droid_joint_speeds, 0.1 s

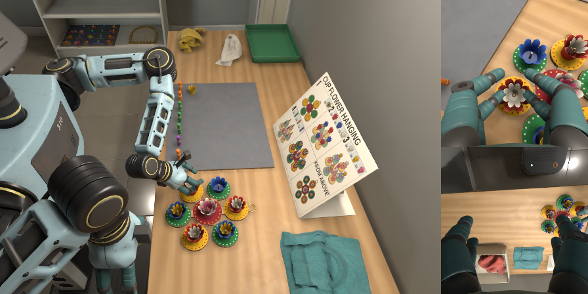R joints 156 66 -119 110 -55 112 134, 352 -301 362, 0 0 -100, 0 100 0, 112, tips 19 -66 131, 19 66 131, -19 66 131, -19 -66 131. L joints 96 13 -112 116 -123 97 45, 437 60 73, 56 32 -76, 49 -87 0, 26, tips 19 21 131, 19 -21 131, -19 -21 131, -19 21 131. Torso joints 650. Base. Camera 491 -485 881, 4 65 -76, 100 -2 3

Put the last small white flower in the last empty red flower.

[0.00, 0.00, 0.00, 0.00, 0.00, 0.00, 0.00, 0.00, 0.000, 0.000, 0.000, 0.000, 0.000, 0.000, 0.000, 0.000, 0.000, 0.000, 0.000, 0.000, -0.03, -0.01, -0.03, -0.02, -0.04, -0.02, 0.02, 0.76, 0.000, 0.000, 0.000, 0.000, 0.000, 0.000, 0.000, 0.000, 0.000, 0.000, 0.000, 0.000, 0.000, 0.000, 0.000, 0.00]
